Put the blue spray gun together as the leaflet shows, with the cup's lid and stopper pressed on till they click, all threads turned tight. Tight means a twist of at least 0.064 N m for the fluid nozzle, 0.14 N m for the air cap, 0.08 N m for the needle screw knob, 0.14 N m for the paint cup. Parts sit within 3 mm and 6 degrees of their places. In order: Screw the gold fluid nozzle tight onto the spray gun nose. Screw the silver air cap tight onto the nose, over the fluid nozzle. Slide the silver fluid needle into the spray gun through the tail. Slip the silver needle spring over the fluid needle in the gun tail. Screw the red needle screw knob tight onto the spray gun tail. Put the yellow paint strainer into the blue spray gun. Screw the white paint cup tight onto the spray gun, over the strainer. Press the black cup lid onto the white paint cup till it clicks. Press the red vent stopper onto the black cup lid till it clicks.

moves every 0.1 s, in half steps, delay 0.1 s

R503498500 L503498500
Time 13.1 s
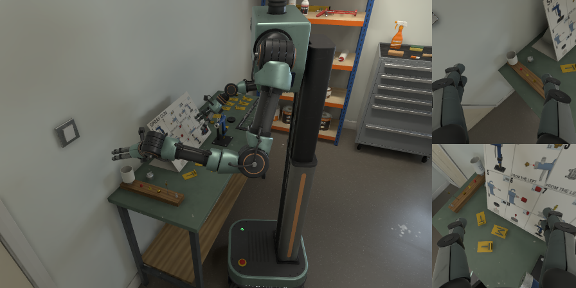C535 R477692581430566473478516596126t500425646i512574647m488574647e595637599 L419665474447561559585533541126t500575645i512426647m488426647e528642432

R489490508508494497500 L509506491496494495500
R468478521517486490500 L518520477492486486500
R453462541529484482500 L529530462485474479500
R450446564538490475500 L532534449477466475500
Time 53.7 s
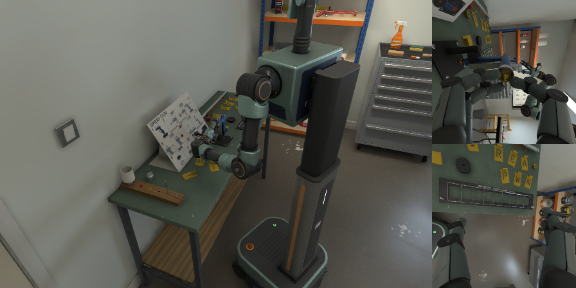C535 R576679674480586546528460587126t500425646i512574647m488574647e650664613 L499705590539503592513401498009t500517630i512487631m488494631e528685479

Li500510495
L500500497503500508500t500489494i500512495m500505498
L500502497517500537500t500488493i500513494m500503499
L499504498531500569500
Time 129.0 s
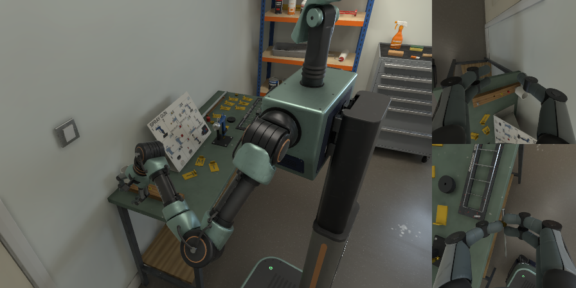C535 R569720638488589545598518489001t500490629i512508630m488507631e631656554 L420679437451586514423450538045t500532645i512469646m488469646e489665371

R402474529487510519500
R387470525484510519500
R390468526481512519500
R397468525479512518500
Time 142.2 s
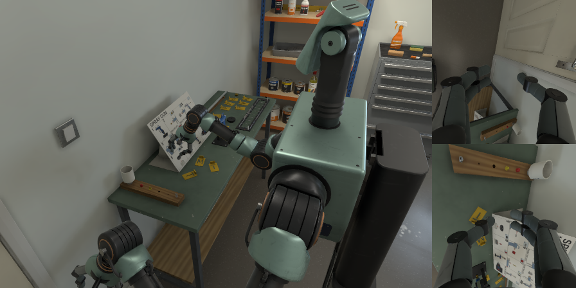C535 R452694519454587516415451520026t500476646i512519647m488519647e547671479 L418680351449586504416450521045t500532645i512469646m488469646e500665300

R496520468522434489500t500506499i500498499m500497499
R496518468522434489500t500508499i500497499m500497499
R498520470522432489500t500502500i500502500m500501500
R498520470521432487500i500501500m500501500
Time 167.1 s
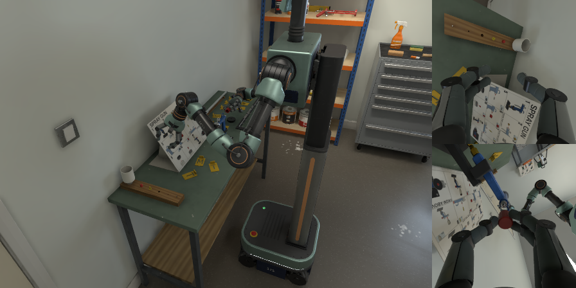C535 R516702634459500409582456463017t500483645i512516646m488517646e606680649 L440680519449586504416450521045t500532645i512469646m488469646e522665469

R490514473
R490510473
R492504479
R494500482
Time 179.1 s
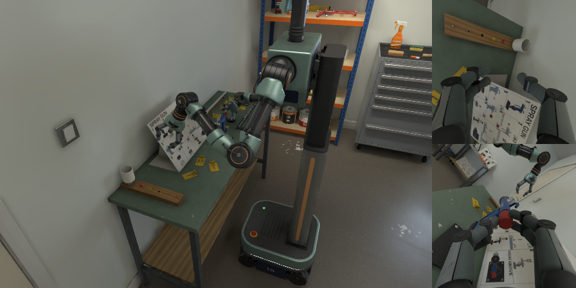C535 R512705622459500409446419524017t500483645i512516647m488518647e604683640 L440679519449586504416450521045t500532645i512469646m488469646e522665469

R503500498455500397500
R503500498456500396500
R502500496455500394500
R503500498456500396500
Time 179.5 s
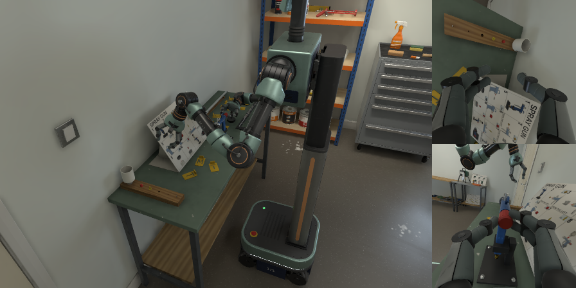C535 R512704622459500409409488540017t500483645i512516647m488518647e604683640 L440680519449586504416450521045t500532645i512469646m488469646e522665469

R503500498455500394500
R502500496455500394500
R502500496454500395500
R503500498454500395500
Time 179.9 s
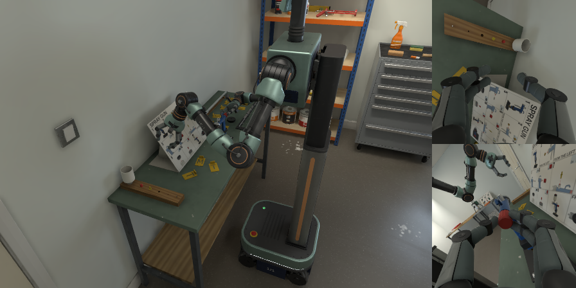C535 R512704622459500409430564532017t500483645i512516646m488517646e604683640 L440680519449586504416450521045t500532645i512469646m488469646e522665469

R503500498455500397500
R502500496456498396500
R502500496455498394500
R503500498455500397500
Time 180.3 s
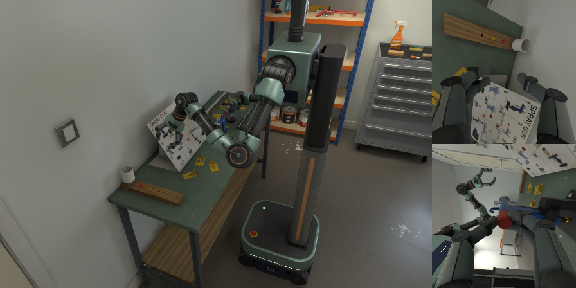C535 R511704622459500409495600502017t500483645i512516646m488517646e604683640 L440680519449586504416450521045t500532645i512469646m488469646e522665469

R502500496455500397500
R500500497455500394500
R500500497454500395500t500507498i500495499m500496499
R500500497454500395500t500502500i500499500m500499500
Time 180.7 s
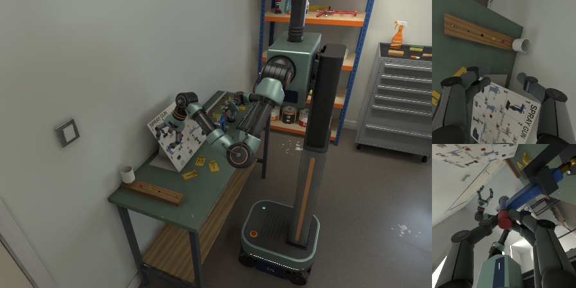C535 R511704622459500409563573472017t500482645i512515646m488517646e603683640 L440680519449586504416450521045t500532645i512469646m488469646e522665469

R500500497457500403500t500499500i500501500m500501500
R500500497474500437500t500498500i500502500m500502500
R500498497488500474500t500497500i500504500m500503500
Rt500496500i500505500m500504500
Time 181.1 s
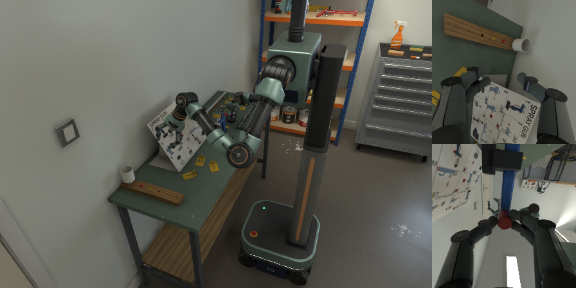C535 R511704622459500409591512459020t500480646i512516647m488518647e603683640 L440679519449586504416450521045t500532645i512469646m488469646e522665469

R502498499503500508500t500494500i500508500m500506500
R503498500519500543500t500496500i500506500m500504500
R506496501536500580500
R506496501543500600500i500501500m500501500
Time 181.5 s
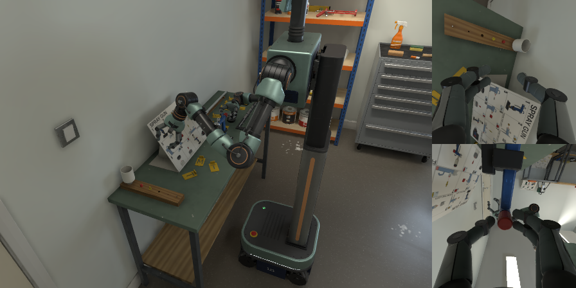C535 R511704622459500409589522460031t500475646i512523647m488523647e603683640 L440680519449586504416450521045t500532645i512469646m488469646e522665469

R504498499546500605500
R504498499545500603500
R504498499545500603500
R504500499545500606500
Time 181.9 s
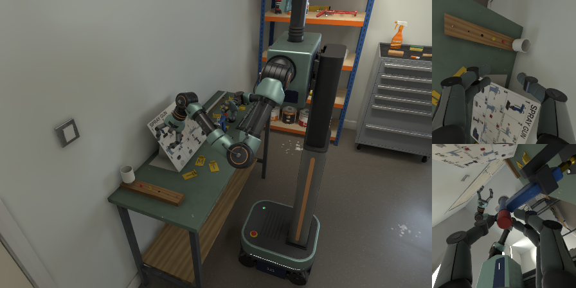C535 R511704622459500409548585479033t500475646i512525647m488524647e604683640 L440680519449586504416450521045t500532645i512469646m488469646e522665469

R504500499545500603500
R504500499545500603500
R503500500546500605500
R503500500545498606500
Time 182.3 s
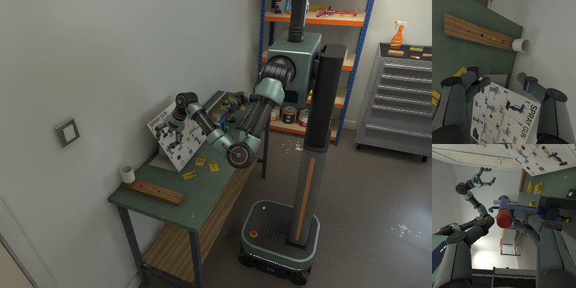C535 R512704621459500409476597511033t500475646i512525647m488524647e604683640 L440680519449586504416450521045t500532645i512469646m488469646e522665469

R503500500545498606500
R502500499545500606500
R502500499545500603500
R503500500545500603500
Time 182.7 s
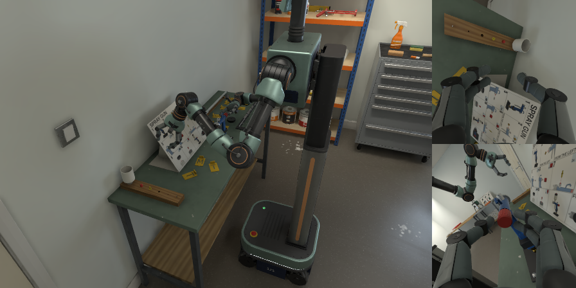C535 R512704622459500409419547536033t500475646i512525647m488524647e604683640 L440680519449586504416450521045t500532645i512469646m488469646e522665469

R503500500545500603500
R501500502545500606500
R501500502544500604500
R501498502545500606500
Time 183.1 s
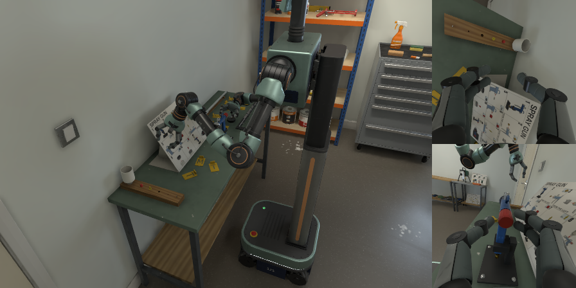C535 R512705622459500409413468539033t500475646i512525647m488524647e604683640 L440680519449586504416450521045t500532645i512469646m488469646e522665469

R500498500545500603500t500505500i500496500m500495500
R500498500545500603500t500506500i500489500m500489500
R502498499545500603500t500506500m500493500
R503498500546500605500t500506500i500495500m500494500
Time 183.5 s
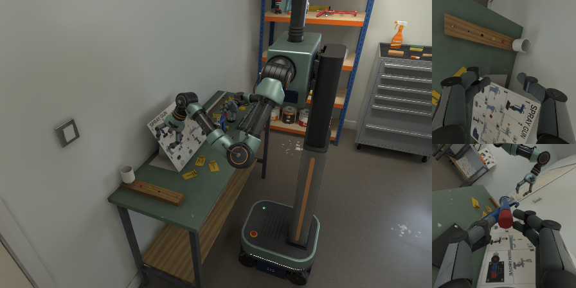C535 R512705622459500409462409517026t500478646i512521647m488521647e603683640 L440680519449586504416450521045t500532645i512469646m488469646e522665469

R503498500543500600500t500502499m500498499
R503500500528500562500t500504498i500496498m500496498
R503500500510500525500t500507497i500493497m500493497
Rt500508497i500493497m500492497
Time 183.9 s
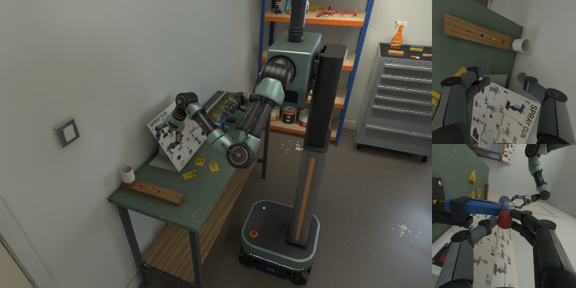C535 R511705622459500409524404489019t500481646i512518647m488518647e603683640 L440680519449586504416450521045t500532645i512469646m488469646e522665469

hold
R503500500497500492500t500509496i500492497m500491497
R504500499482500459500t500516493i500487495m500486495
R506498501467500420500t500519492i500484494m500483494
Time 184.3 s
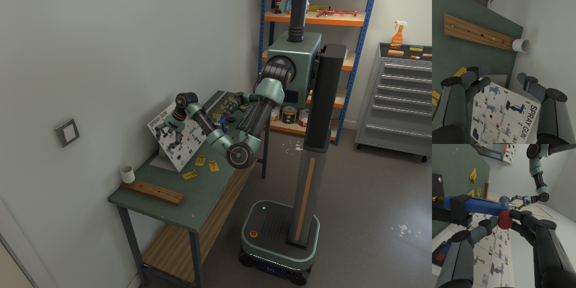C535 R511705622459500409525404489017t500482645i512517646m488517646e603683640 L440680519449586504416450521045t500532645i512469646m488469646e522665469

R506498501456500399500t500519492m500483493
R504500502454500395500
R504500502454500395500
R503498500456500396500
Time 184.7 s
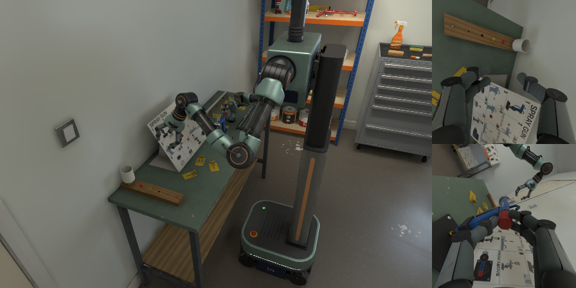C535 R512705622459500409462409517016t500484645i512516646m488516646e604683640 L440680519449586504416450521045t500532645i512469646m488469646e522665469

R503498500456500396500
R504500502454500395500
R503500500455500397500
R503500500455500394500
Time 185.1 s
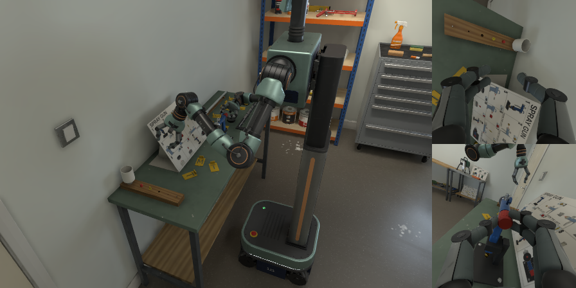C535 R512704621459500409414467539016t500484645i512516646m488516646e604683640 L440680519449586504416450521045t500532645i512469646m488469646e522665469

R502500503456500396500
R502500503455500397500
R503500500454500395500
R503502500455500394500
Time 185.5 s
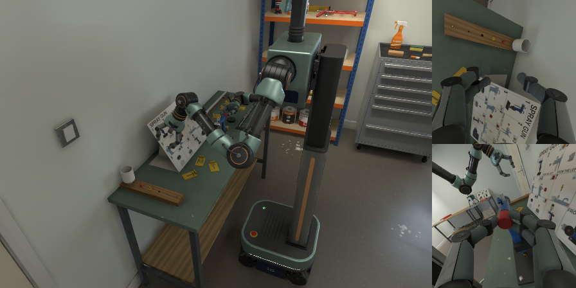C535 R512704621459500409419547536015t500483645i512516646m488516646e604683640 L440680519449586504416450521045t500532645i512469646m488469646e522665469

R504502502456500396500
R504502502455500394500
R503502500455500397500
R503502500455500397500
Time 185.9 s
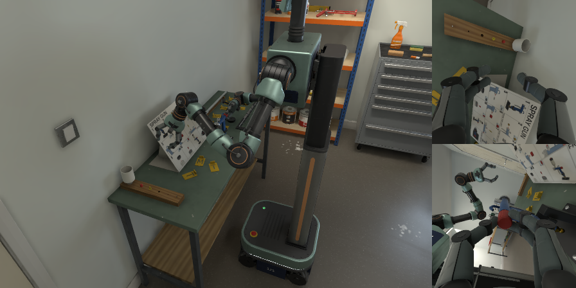C535 R511704621459500409477597510015t500483645i512515646m488515646e603683640 L440680519449586504416450521045t500532645i512469646m488469646e522665469

R504502502455500394500
R504502502455500394500
R503502500456500399500
R504502502455500397500t500515494i500489496m500489496
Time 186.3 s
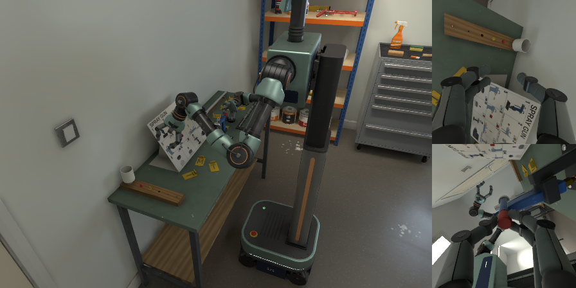C535 R511704622459500409548585478015t500483645i512515646m488515646e603683640 L440680519449586504416450521045t500532645i512469646m488469646e522665469

R506502501455500394500t500505498i500496499m500496499
R504502499458498402500t500499500i500501500m500501500
R503500500473500436500t500498500i500502500m500502500
R503500500488500474500t500498500i500504500m500504500
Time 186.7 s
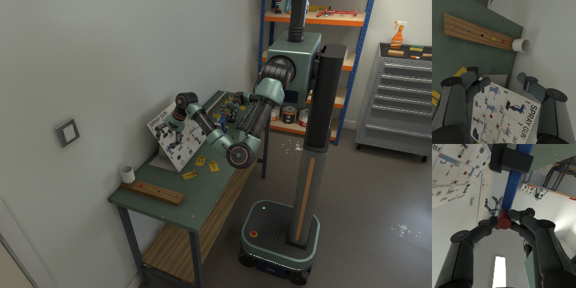C535 R511704622459500409589522460018t500481645i512515646m488516646e603683640 L440680519449586504416450521045t500532645i512469646m488469646e522665469

Rt500497500i500505500m500504500
R503498500503500508500t500494500i500507500m500506500
R503498500519500543500i500506500m500505500
R503498500534500581500t500497500m500504500
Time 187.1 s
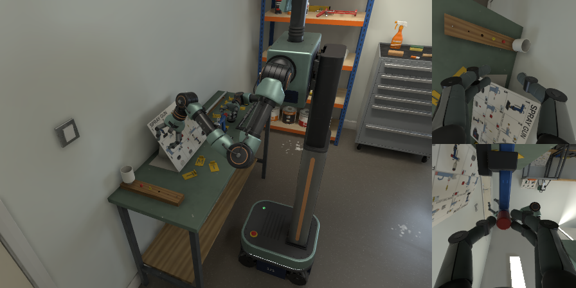C535 R511705622459500409591511459026t500477646i512520646m488520646e603683640 L440680519449586504416450521045t500532645i512469646m488469646e522665469

R502498499543500600500
R502496499545500603500
R502496499545500603500
R503498500546500605500
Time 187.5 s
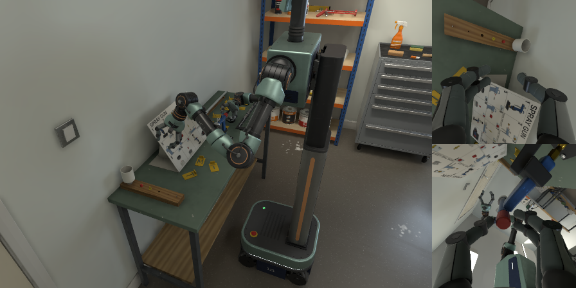C535 R511704622459500409563573472033t500474646i512524646m488524646e603683640 L440680519449586504416450521045t500532645i512469646m488469646e522665469

R503498500545500603500
R503498500545500606500
R503498500545500606500
R504500499544500601500
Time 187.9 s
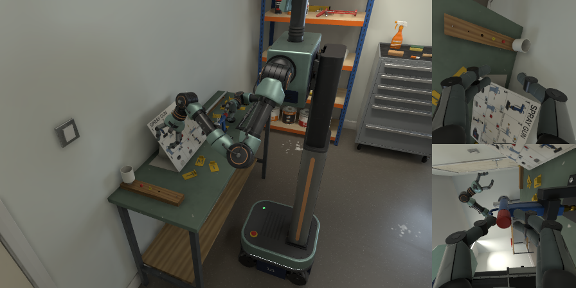C535 R512704622459500409494600503033t500474646i512524646m488524646e604683640 L440680519449586504416450521045t500532645i512469646m488469646e522665469

R504500499546500605500
R502500499546500605500
R502500499546500605500
R502498499546500607500
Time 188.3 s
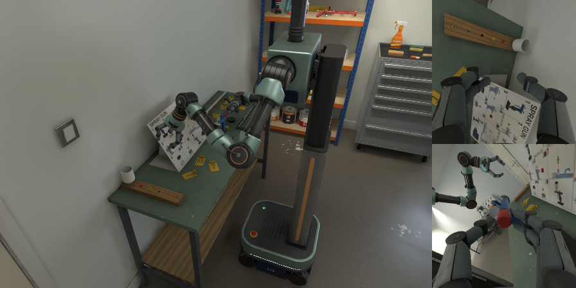C535 R512704622459500409430565531033t500474646i512524646m488524646e604683640 L440680519449586504416450521045t500532645i512469646m488469646e522665469

R503498500544498604500
R503500500544498601500
R503500500544500601500
R502500499545500606500
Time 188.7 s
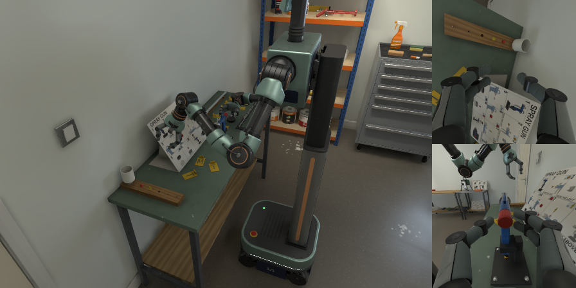C535 R512705621460500409409488540033t500474646i512524646m488524646e603683640 L440680519449586504416450521045t500532645i512469646m488469646e522665469

R500498500546500605500
R500498500546500605500t500505500i500497500m500497500
R503498500545500603500t500511500i500489500m500489500
R503500500544500604500t500506498i500496499m500496499
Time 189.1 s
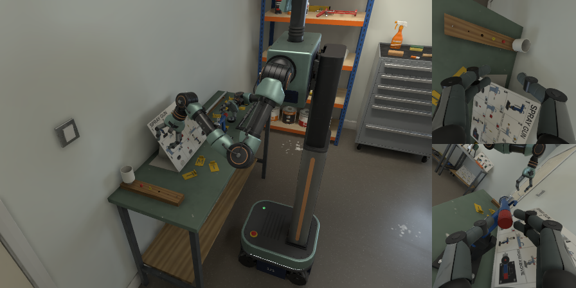C535 R512705621459500409446419523032t500475646i512524646m488524646e603683640 L440680519449586504416450521045t500532645i512469646m488469646e522665469

R501500502545500606500t500503500i500498500m500498500
R501498502542500595500t500502500i500498500m500499500
R503498500529500563500t500509498i500493499m500493499
Rt500517493i500487496m500487496
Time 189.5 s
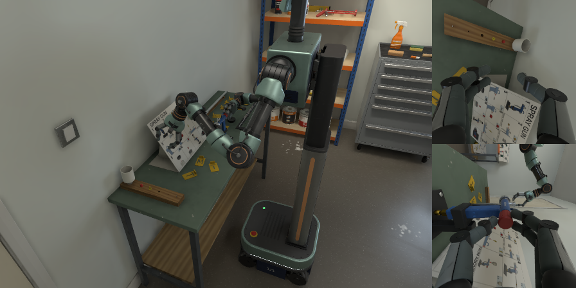C535 R511705622459500409515401493021t500481645i512519646m488519646e603683640 L440680519449586504416450521045t500532645i512469646m488469646e522665469

R502498499t500518492i500487495m500486495
Rt500514494i500491497m500489496
R503498500495500494500t500514494i500491497m500488496
R503498500482500459500
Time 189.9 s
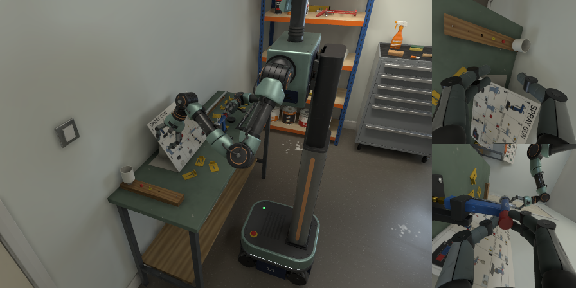C535 R511705622459500409526404488016t500484645i512515646m488517646e603683640 L440680519449586504416450521045t500532645i512469646m488469646e522665469

R503498500465500421500
R503498500457500400500
R502498499455500397500
R503498500455500397500
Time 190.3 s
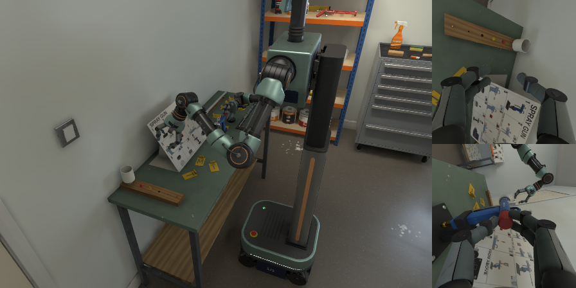C535 R512705621459500409479403509016t500484645i512516646m488517646e603683640 L440680519449586504416450521045t500532645i512469646m488469646e522665469

R503498500455500394500t500515494i500490497m500487496
R500498500456500396500t500517493i500488496m500486495
R500500500454500395500t500519491i500486495m500484494
R500500500454500395500t500520491m500484494
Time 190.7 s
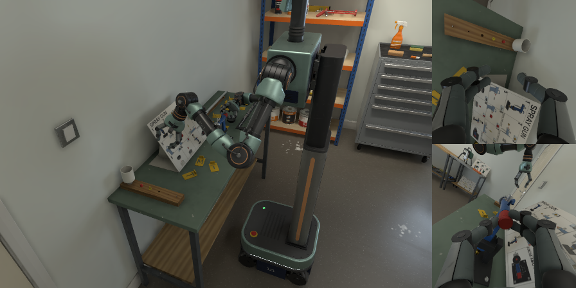C535 R512704621459500409421449535016t500484645i512515646m488517646e604683640 L440680519449586504416450521045t500532645i512469646m488469646e522665469

R501500502455500397500
R501502502456500396500
R502502499456500396500
R503502500455500394500
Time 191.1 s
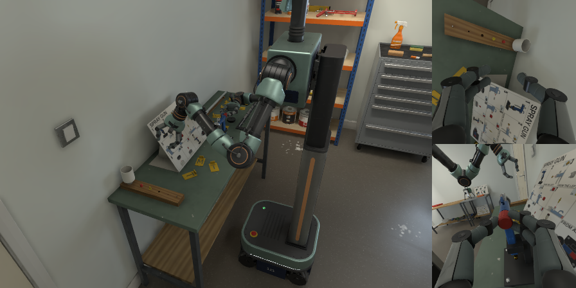C535 R512704621459500409412527539015t500484645i512515646m488516646e604683640 L440680519449586504416450521045t500532645i512469646m488469646e522665469

R503502500455500394500
R503504500455500394500
R503504500455500394500
R504504499455500397500
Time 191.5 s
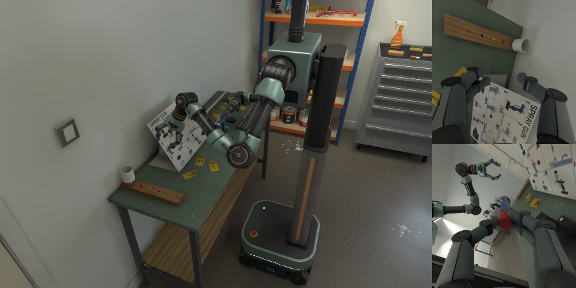C535 R511704621459500409459589518015t500483645i512515646m488516646e603683640 L440680519449586504416450521045t500532645i512469646m488469646e522665469

R504502499455500397500
R504502499455500394500
R504502499455498394500
R504502499455500397500
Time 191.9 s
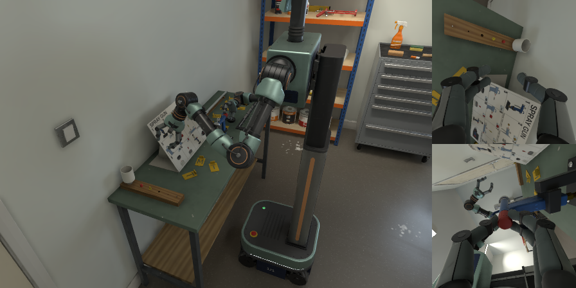C535 R511704622459500409531594486015t500483645i512515646m488516646e603683640 L440680519449586504416450521045t500532645i512469646m488469646e522665469

R506502498452500394500t500516493i500491496m500488495
R506502498454500393500t500505498i500497499m500496499
R506502498458498402500t500499500i500501500m500501500
R504500499474498440500t500498500i500502500m500502500
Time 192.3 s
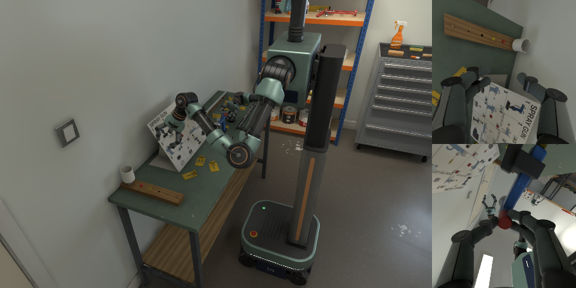C535 R511704622459500409584538462016t500482645i512515646m488516646e603683640 L440680519449586504416450521045t500532645i512469646m488469646e522665469

R503500498490500475500t500498500i500504500m500504500
Rt500497500i500505500m500505500
R502498499503500508500t500495499i500507500m500506500
R503498500518500541500t500495499
